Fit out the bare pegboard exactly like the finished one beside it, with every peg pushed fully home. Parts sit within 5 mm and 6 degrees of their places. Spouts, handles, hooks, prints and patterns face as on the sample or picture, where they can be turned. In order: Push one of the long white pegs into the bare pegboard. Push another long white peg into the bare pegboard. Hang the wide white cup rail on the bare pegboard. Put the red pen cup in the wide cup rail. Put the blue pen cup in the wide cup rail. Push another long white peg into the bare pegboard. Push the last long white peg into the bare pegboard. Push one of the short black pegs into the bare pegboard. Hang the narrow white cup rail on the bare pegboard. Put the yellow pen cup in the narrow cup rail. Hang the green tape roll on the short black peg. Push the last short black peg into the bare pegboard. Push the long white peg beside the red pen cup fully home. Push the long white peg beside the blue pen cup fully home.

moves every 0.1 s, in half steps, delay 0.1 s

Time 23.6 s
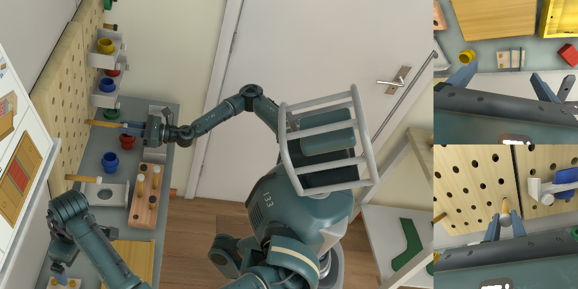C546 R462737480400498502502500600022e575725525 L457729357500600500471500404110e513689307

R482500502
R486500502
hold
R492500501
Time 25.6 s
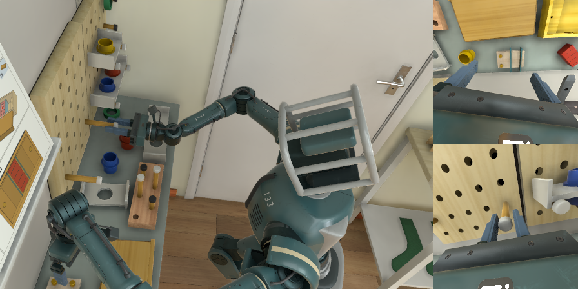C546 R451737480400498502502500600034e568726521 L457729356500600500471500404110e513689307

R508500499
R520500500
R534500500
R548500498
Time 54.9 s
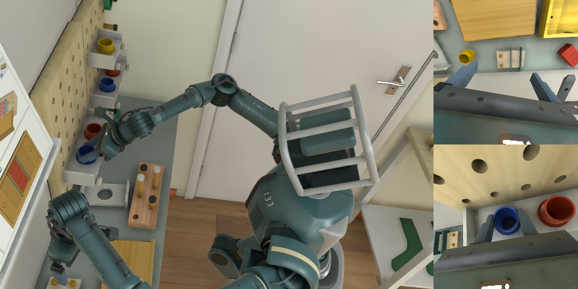C546 R443729439427569501502500600047e540691488 L458729357500600500471500404110e513689307

hold
hold
hold
R502498502
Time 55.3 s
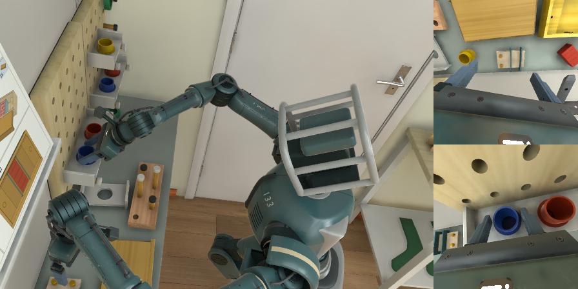C546 R443729439427569501502500600061e540691488 L458729357500600500471500404110e513689307

R510486501
R520470500
R532464500499500494500
R542470501501500488500
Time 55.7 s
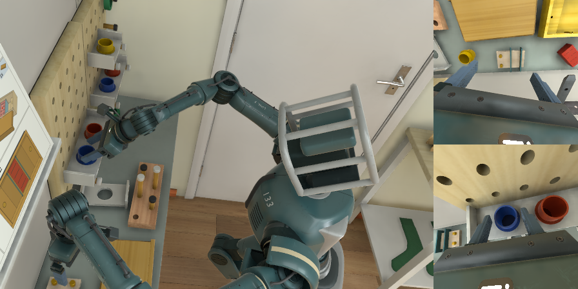C546 R447724439428570501502500600061e542688490 L458729357500600500471500404110e513689307

R546496500501500476500
R550524500499500462500e501490494
R559550501498500452500
R569562502500500450500
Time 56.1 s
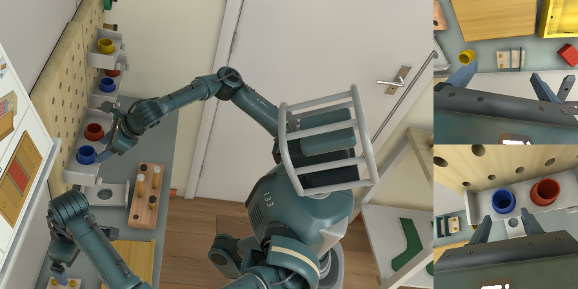C546 R456726439443582501502500600061e543686490 L458729357500600500471500404110e513689307

R583572502500500448500
R593574503500500448500
R591564505498502452500
R581554506499502456500e499518508
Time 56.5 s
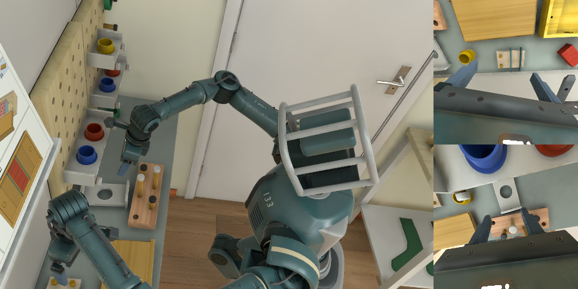C546 R476742440481598500502500600061e541692491 L457729357500600500471500404110e513689307

R561538505500500466500
R539524503499500476500
R518512502501500488500
R506504501
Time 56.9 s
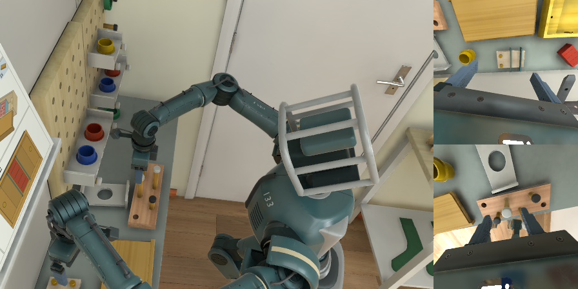C546 R485748441499600499503501600061e541694492 L457729357500600500471500404110e513689307

hold
R500498500500500500500
R498500500500500498480
R500506500497500494500
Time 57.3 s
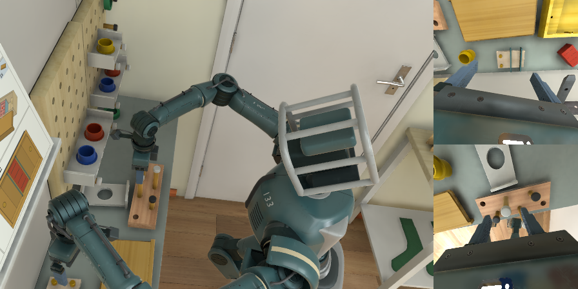C546 R485748441500600500502500600061e541694492 L458729357500600500471500404110e513689307

R502514500497500488500
R504526500496502486500
R502538500499500488500
R502542500499500494500
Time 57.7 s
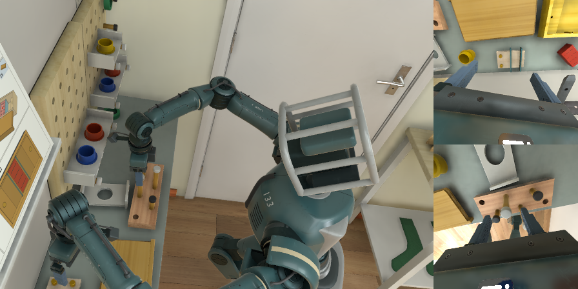C546 R486753441508600498503502600055e539698490 L458729357500600500471500404110e513689307

R500534500
R500520500
hold
hold
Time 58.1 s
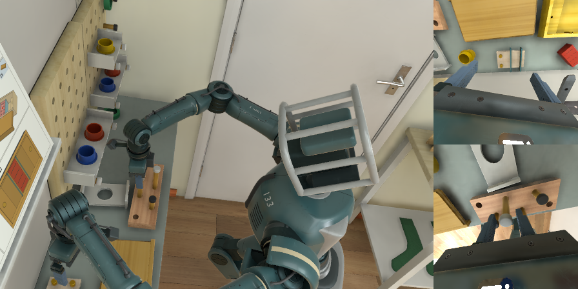C546 R486758441509600498503502600041e539700490 L457729357500600500471500404110e513689307

R500500500
R500500500500500500460
hold
hold
hold
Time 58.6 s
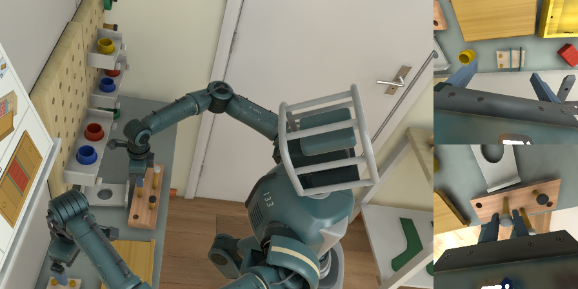C546 R486758441509600498503502600024e539700490 L457729357500600500471500404110e513689307

hold
hold
R500496500
R500480500
R500462500e504478500
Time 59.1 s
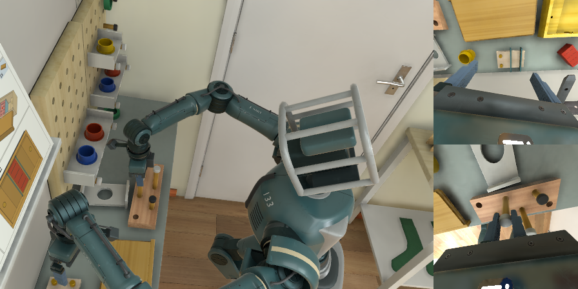C546 R486757441509600498503502600022e539700490 L457729357500600500471500404110e513689307

R498442500500500504500e506464499
R494430499501500510500e508460501
R485430494501500524500e516460512
R479442490500500536500e521464522
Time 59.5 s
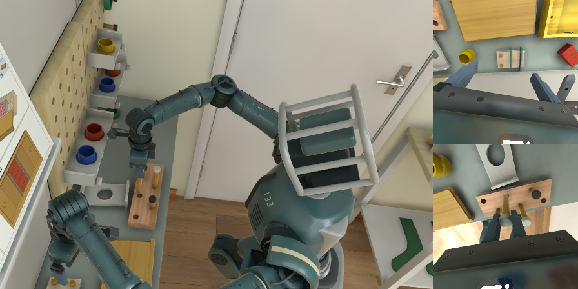C546 R484743440500600498503502600022e541692491 L457729357500600500471500404110e513688307

R478442485500500546500e525462525
R481438478500500552500
R488426469503500554500
R494418465503500554500
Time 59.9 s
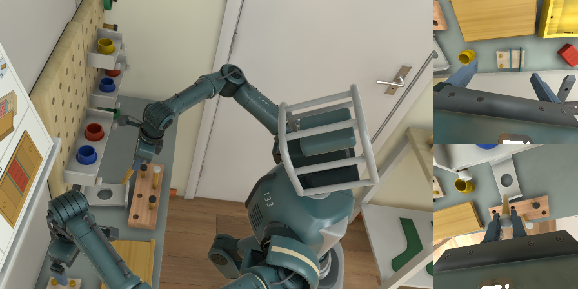C546 R481732437470595499502502600022e545686495 L457729357500600500471500404110e513689307

R493416461501500554500
R491418463501500554500
R484428468500502552500e515462494
R477438475502502552500
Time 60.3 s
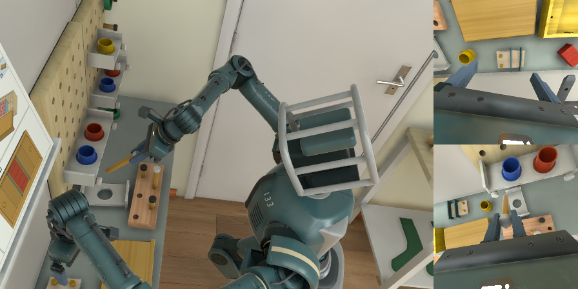C546 R479715429436577500502502600022e549678496 L457729357500600500471500404110e513689307

R469448480503500554500
R468452482501500554500
R466456486500500552500
R466458486502500552500
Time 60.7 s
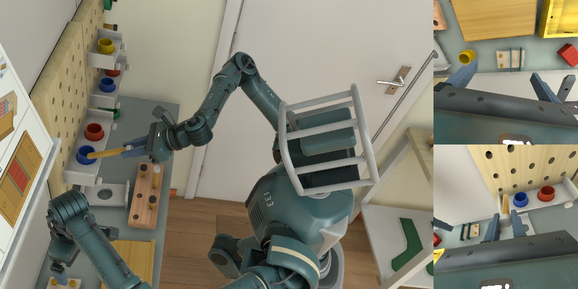C546 R473704425412547501502502600022e550674494 L457729357500600500471500404110e513688307

R464462488502500552500
R465462490500500552500
R473470491501500544500
R481478494502500534500
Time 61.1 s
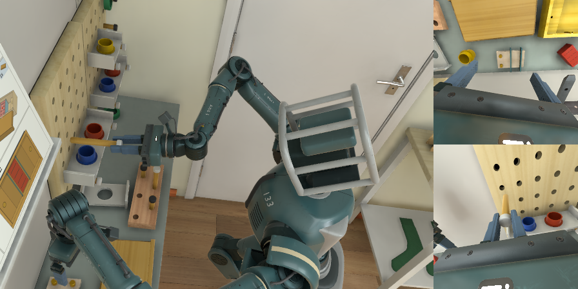C546 R465695422400509501502501600022e546678491 L457729357500600500471500404110e513688307

R488486497500500520500
R492492499
R498496500500500502500
R500498500500500502500
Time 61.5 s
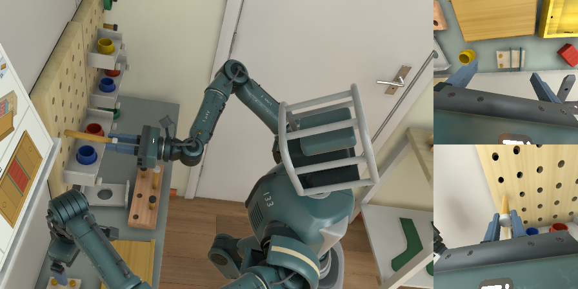C546 R464693422400500502502501600022e545679490 L457729357500600500471500404110e513688307

R500500500
hold
hold
hold
R494500499
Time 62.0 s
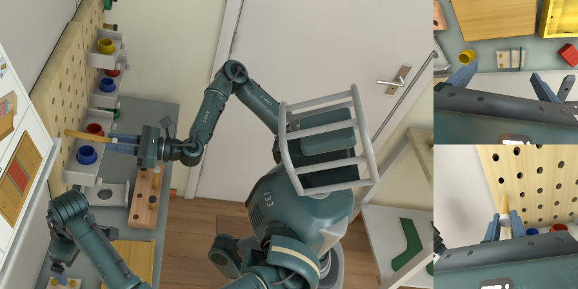C546 R464693422400499502502501600022e545679490 L457729357500600500471500404110e513688307

R486500500
R480500498500500502500
R478500501
R480500502
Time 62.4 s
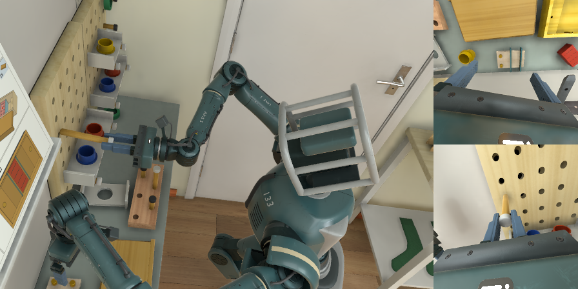C546 R460693422400498502502501600022e544680489 L457729357500600500471500404110e513688307

R482500504
hold
hold
hold
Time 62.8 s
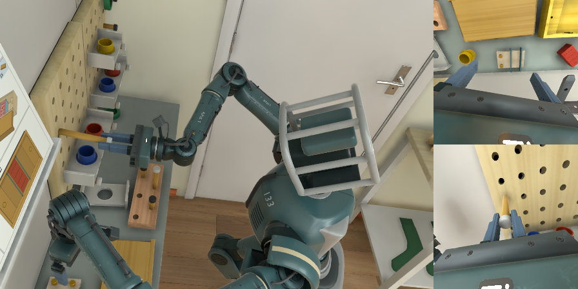C546 R459693422400498501501501600022e544681489 L458729357500600500471500404110e513688307

R504500502
R518500502
R532498498
R534496498e508486503
R520500498
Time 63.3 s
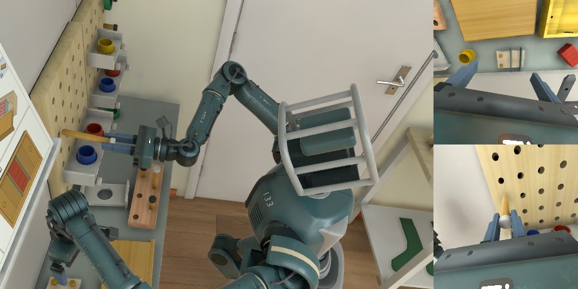C546 R462693422400498501501501600022e545680490 L457729357500600500471500404110e513688307

R506502499
hold
hold
R492498501
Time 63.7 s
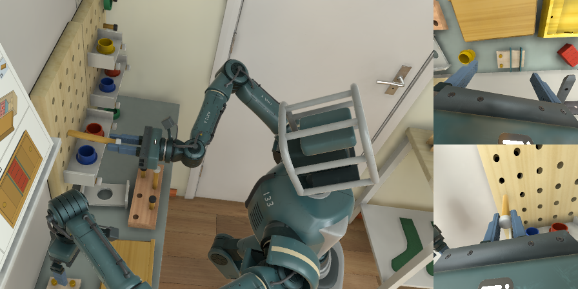C546 R465693422400498502502501600022e545679490 L457729357500600500471500404110e513688307

R484498502
R482498500
R482498500
R482498500
